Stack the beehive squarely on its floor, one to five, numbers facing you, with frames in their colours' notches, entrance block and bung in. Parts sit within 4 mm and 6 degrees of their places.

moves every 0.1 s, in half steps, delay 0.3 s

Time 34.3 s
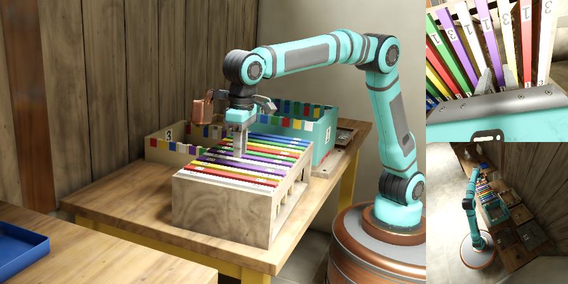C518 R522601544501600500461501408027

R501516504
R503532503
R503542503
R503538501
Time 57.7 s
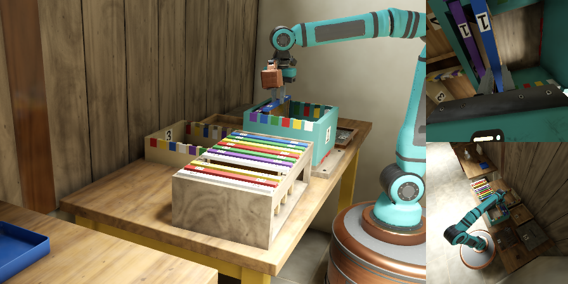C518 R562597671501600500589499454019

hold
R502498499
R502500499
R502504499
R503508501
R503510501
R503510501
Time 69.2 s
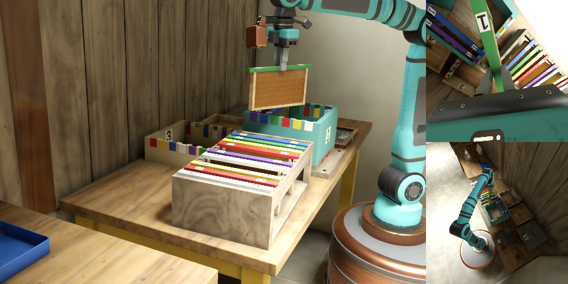C518 R558558634500600500555500416019

R546506605500454500500
R543512597500456500500
R539518588500460500500
R529520568503470501500
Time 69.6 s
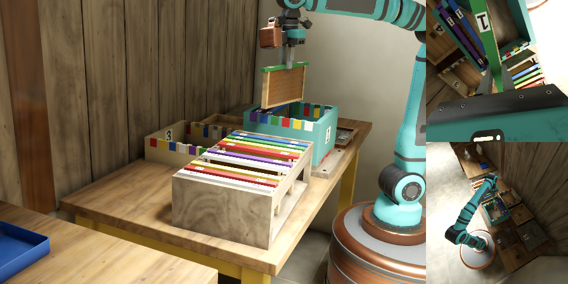C518 R565559652500600500577500436019

R522516549503478501500
R513508527
hold
hold
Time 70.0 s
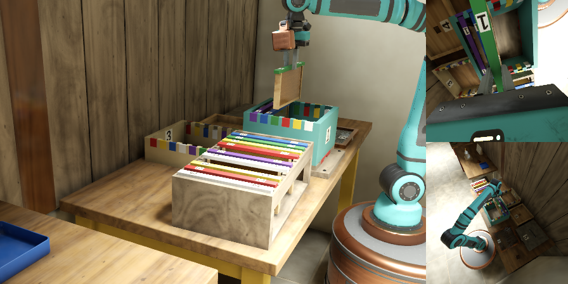C518 R571563665500600500588500453019

hold
hold
R502496499
R501496497
hold
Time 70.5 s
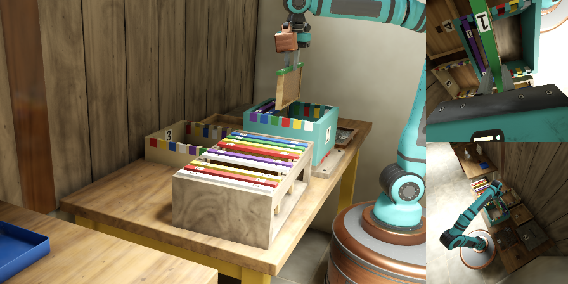C518 R571564667500600500589500455019

R501498497
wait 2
R502514499
R504532499
R504560499
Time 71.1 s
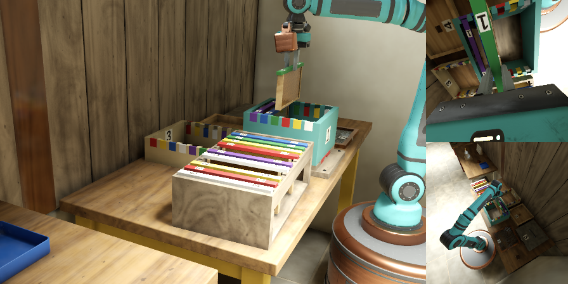C518 R571564667500600500589500455019

R504582499
R503600501
R503610501
R503606501
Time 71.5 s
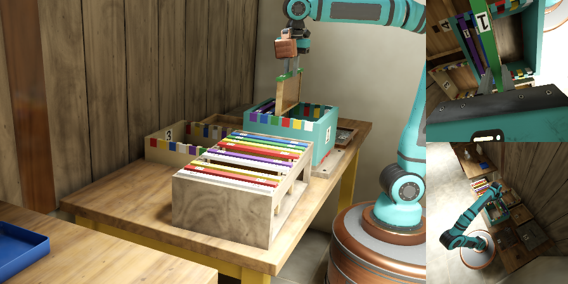C518 R571573666500600500589500455019

R502596499
R502572499
R502550499
R504526500
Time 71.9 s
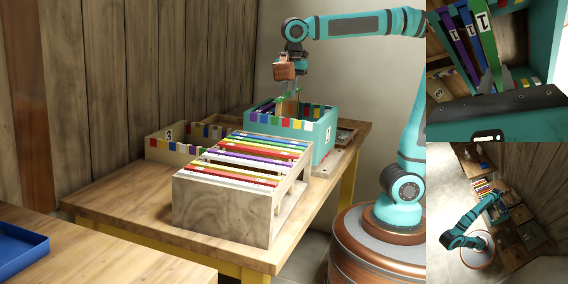C518 R571592666500600500589500455019

hold
hold
hold
hold
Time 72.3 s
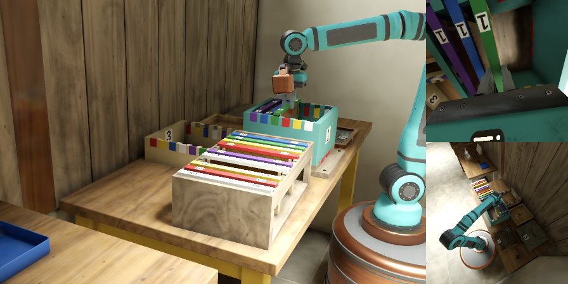C518 R571599666500600500589500455019

R500496500
hold
R500502500
R500506500
R502510499
R503512501
R503512501
R503512501
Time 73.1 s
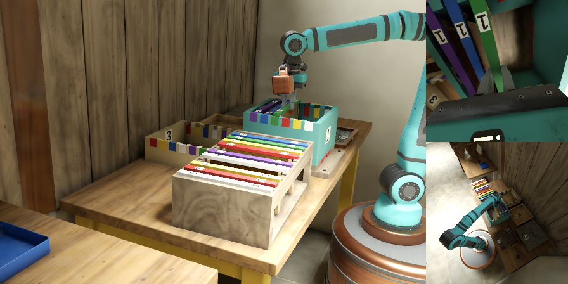C518 R571599666500600500589500455019

R502510499
hold
hold
hold
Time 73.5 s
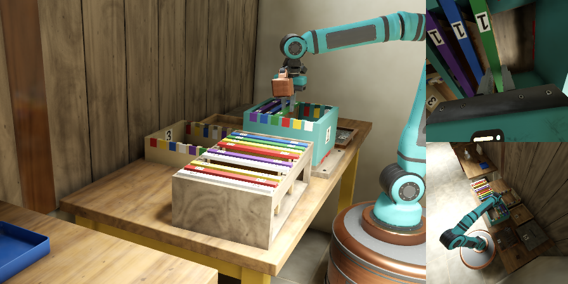C518 R571602667500600500589500455019

R502500499500500500510
R502500499500500500508
hold
hold
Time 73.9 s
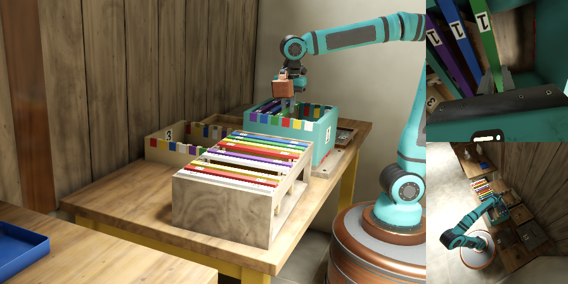C518 R571603666500600500589500455019

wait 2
R501480502
R500458500
R500428496
R497408486500504500500
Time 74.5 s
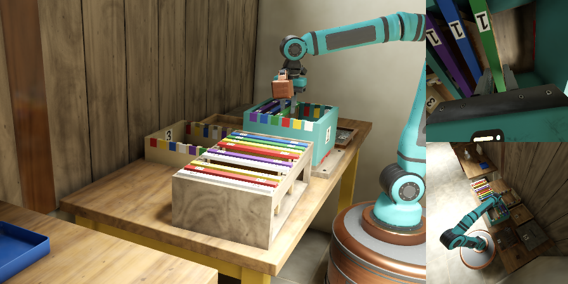C518 R571603666500600500589500455027

R488406464500512500500
R476420440500520500500
R465452411500528500500
R455478391500532500500
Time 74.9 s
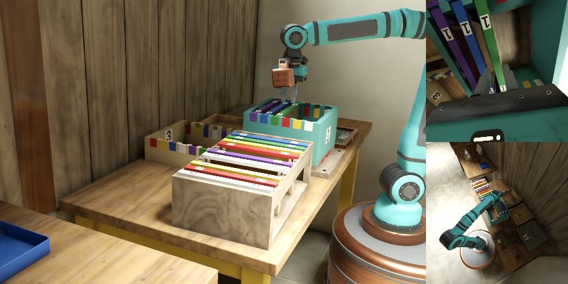C518 R570589664500600500588500452027

R450498380500536500500
R449508376498538501500
R451512375498540501500
R451514375498540501500
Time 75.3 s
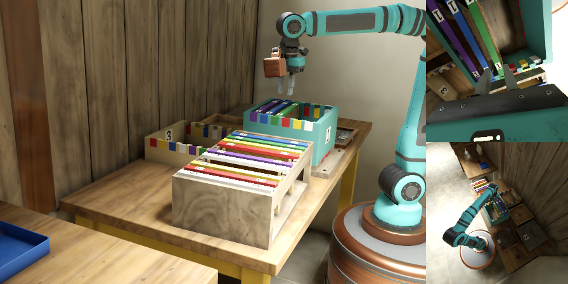C518 R564583650500600501580500439027

R451516375498538501500
R449516376498538501500
R451516375498538501500
R449514376498538501500
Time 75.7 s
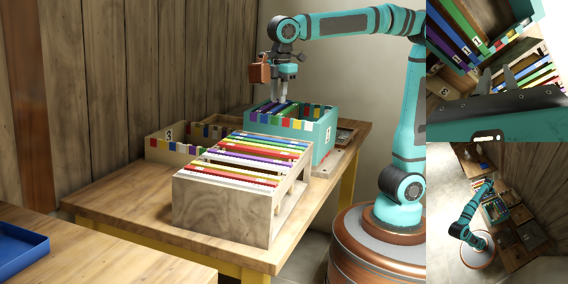C518 R556585628500600501563500422027

R449516376498538501500
R450516378498538501500
R451516377498538501500
R451514377498538501500
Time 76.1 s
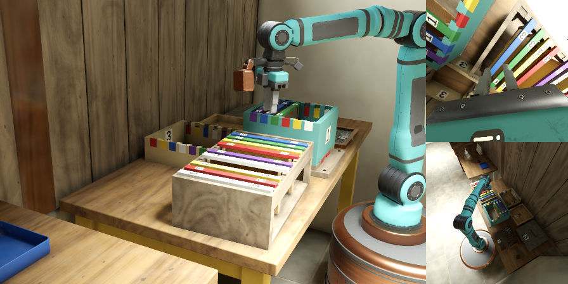C518 R546588603500600501541500409027

R450514378500538500500
R450514378500538500500
R450516378498538501500
R450516380498538501500
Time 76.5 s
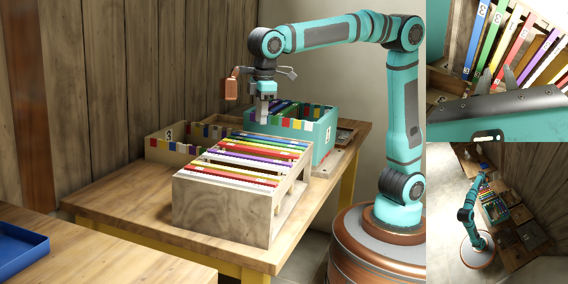C518 R538591584500600500521500402027

R450514380498538501500
R450514380500538500500
R450514378498538501500
R452516379498538501500
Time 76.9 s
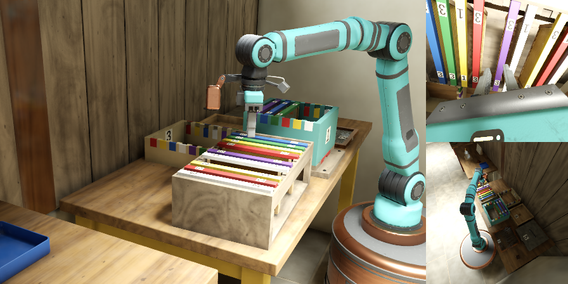C518 R529594562500600500498500400027

R456520388498536501500
R461524401500532500500
R470522424500524500500
R479516448500516500500
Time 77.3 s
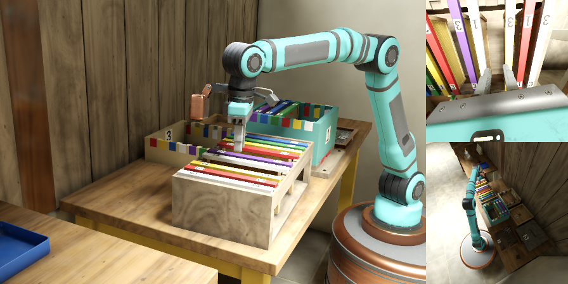C518 R520597541500600500475500403027

R489506472498508501500
hold
hold
hold
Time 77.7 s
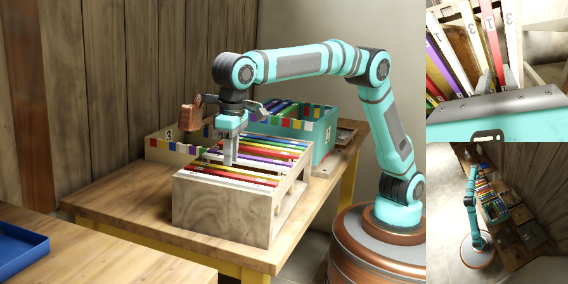C518 R515601527500600501461501408027

R503498501
hold
R503498503
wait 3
R501508504
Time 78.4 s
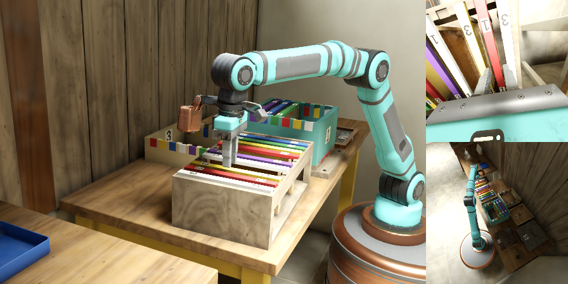C518 R515602527500600500461500408027

R501520504
R502534506
R503540503
R503538503
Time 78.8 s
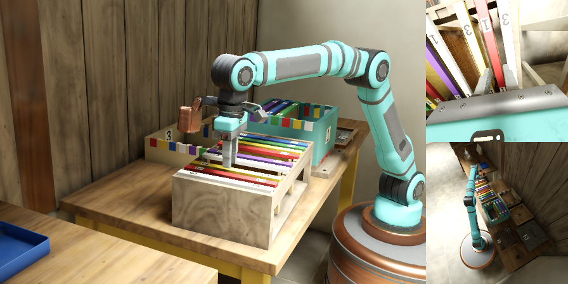C518 R515603527500600500461500408027

R503528501
R503514501
hold
hold
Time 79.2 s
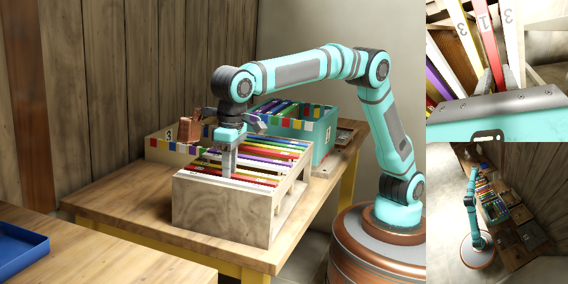C518 R515610527500600500461500408027

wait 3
R501496502
hold
hold
R501496504500502500473
hold
hold
R503496501
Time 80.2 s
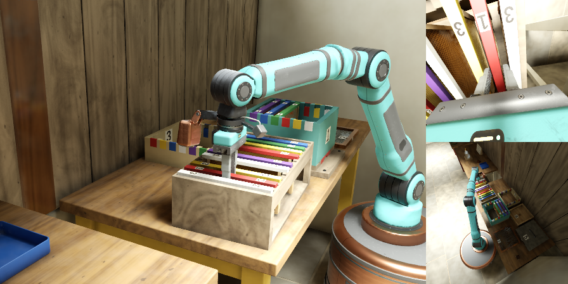C518 R515611527500600500461500408026

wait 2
R503476501
R503454501
R503420501
R503394501
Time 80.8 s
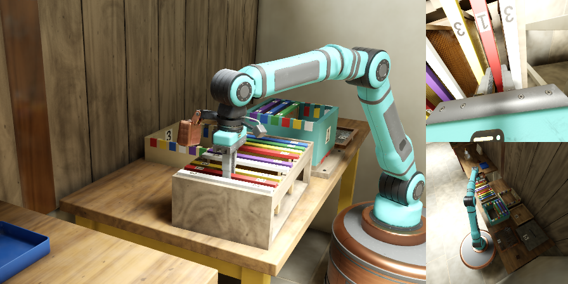C518 R515611527500600500460500408019

R501374502
R501364502
R501362504
R504362505500498500500
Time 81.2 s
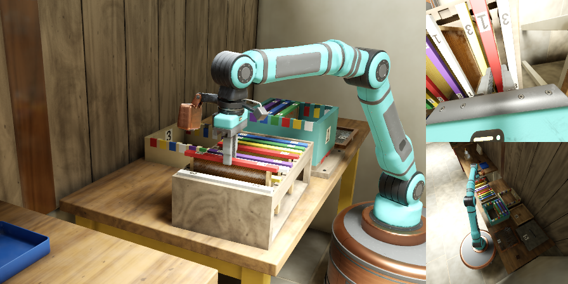C518 R515598527500600500460500408019

R513368521500494500500
R522378539500488500500
R536406570500478500500
R550434594500470500500
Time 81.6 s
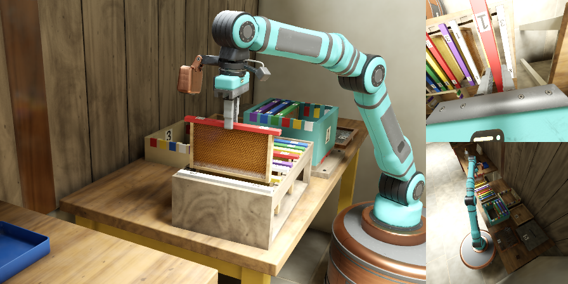C518 R515574528500600500460500408019

R560466614500464500500
R564482623500462500500
R564494625500460500500
R564496623501460502500
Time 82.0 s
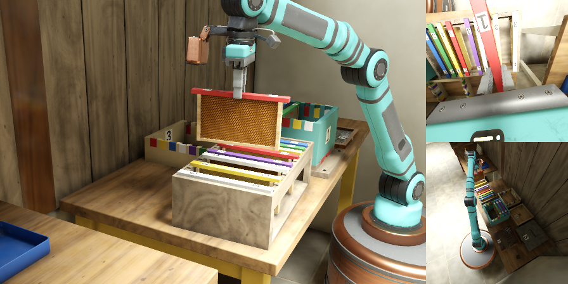C518 R522559542500600500476500403019

R564496625501460502500
R564494625500462500500
R564496625500462500500
R564496625500462500500
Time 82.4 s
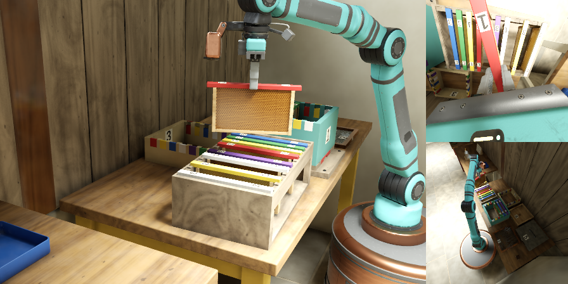C518 R531559561500600500498500400019

R564496625500460500500
R564494625500460500500
R564496625500460500500
R564496625500460500500
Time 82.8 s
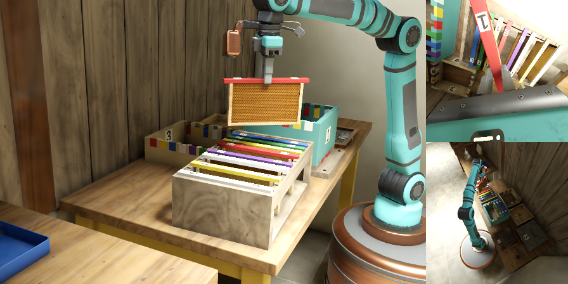C518 R542559583500600500521500402019

R564498625500462500500
R564498623500462500500
R564500623500462500500
R564500625501460502500
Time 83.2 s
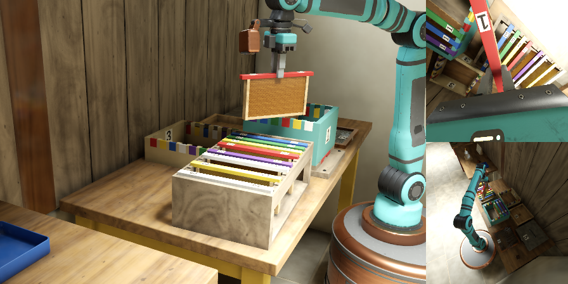C518 R552559605500600500545500410019

R564500625503460501500
R564500625503460501500
R562500624502460499500
R562502624500462500500
